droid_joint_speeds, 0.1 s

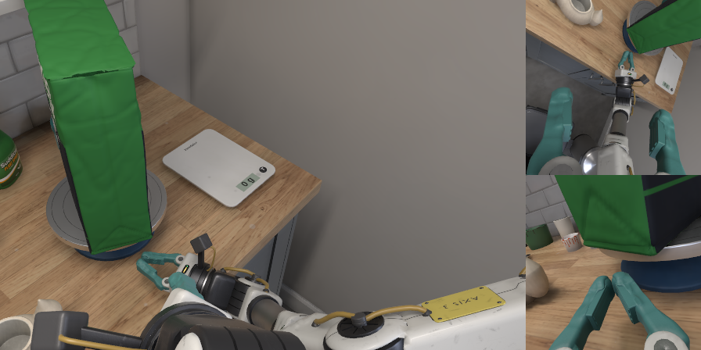R joints -56 103 -48 78 38 -60 -142, 625 2 60, 95 31 0, 31 -95 0, 0. L joints 103 69 126 140 112 -58 69, 387 176 374, 60 -23 -76, 17 -90 41, 72. Torso joints 820. Camera 227 297 760, 38 -61 -70, -79 -61 10

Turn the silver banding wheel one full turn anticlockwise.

[0.29, 0.10, -0.10, -0.55, -0.02, 0.25, -0.13, 1.00, 0.00, 0.00, 0.00, 0.00, 0.00, 0.00, 0.00, 0.00, 0.000]
